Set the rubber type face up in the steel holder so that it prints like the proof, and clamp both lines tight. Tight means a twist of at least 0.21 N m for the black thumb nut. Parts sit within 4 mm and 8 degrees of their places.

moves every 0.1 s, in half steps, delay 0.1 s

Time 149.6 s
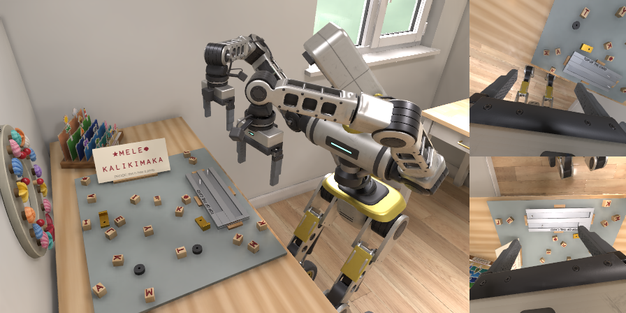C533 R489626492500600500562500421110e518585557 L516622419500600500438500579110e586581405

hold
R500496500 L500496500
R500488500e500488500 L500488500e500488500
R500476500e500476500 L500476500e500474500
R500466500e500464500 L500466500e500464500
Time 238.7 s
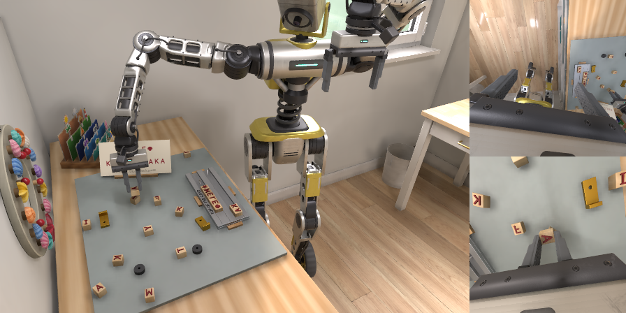C533 R423676467505598483405499468025e430576531 L571576441500600500401500485110e617535494

R609500493500496498500
R609502493502496500500
R608500491502496500500
R606500492500494500500
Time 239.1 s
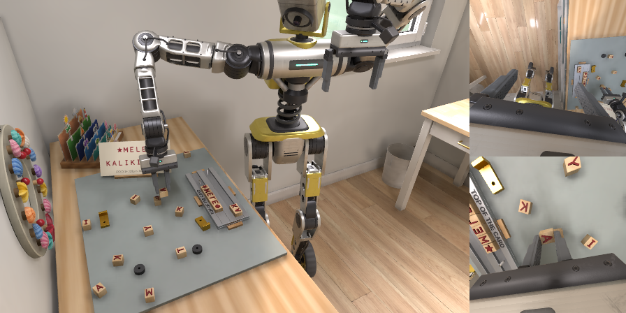C533 R447676465506599484407500464025e430576530 L571576441500600500401500485110e617535494

R607500494
R607500494500496498500
R608500491500494498500
R608502491
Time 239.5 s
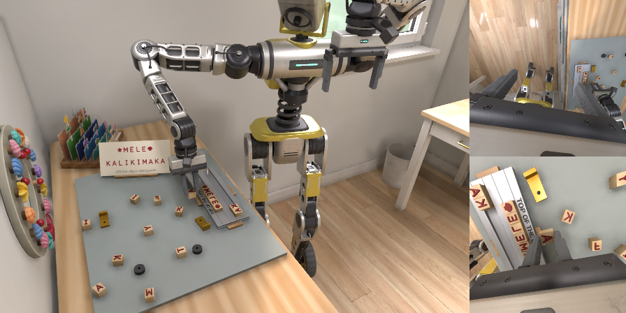C533 R470675464507598484408500460025e430582523 L571576441500600500401500485110e617535494

R604502492500496500500
R595502494500496500500
R582504494500496500500
R558510497
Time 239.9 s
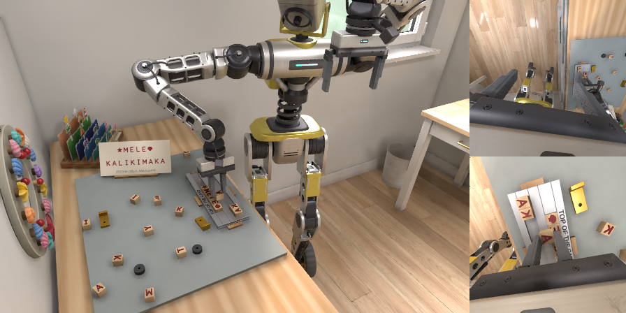C533 R492676462507598484409500458025e432593511 L571576441500600500401500485110e617535494

R536516497500498500500
R516520499
R506520501
R502514502
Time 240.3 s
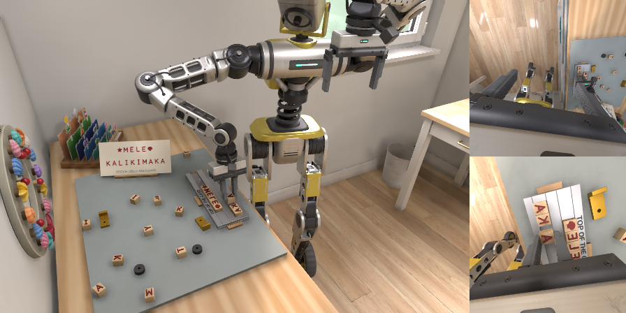C533 R499679462507598484410500457025e435601504 L571576441500600500401500485110e617535494

R500508500
hold
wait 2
R502502498
R502506498e503500493
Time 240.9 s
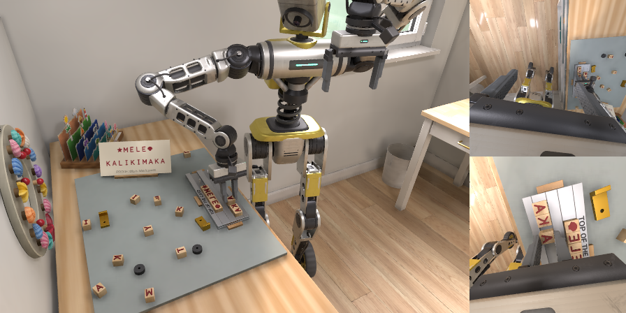C533 R499681462507598484410500457025e435602503 L571576441500600500401500485110e617535494

R503510495e504500489
R503512493
R503512493
R501510496
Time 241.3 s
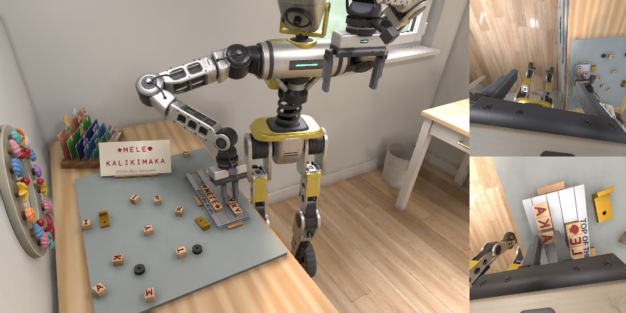C533 R499683461507598484410500456025e436602502 L571576441500600500401500485110e617535494

hold
hold
hold
R500502498500500500513
hold
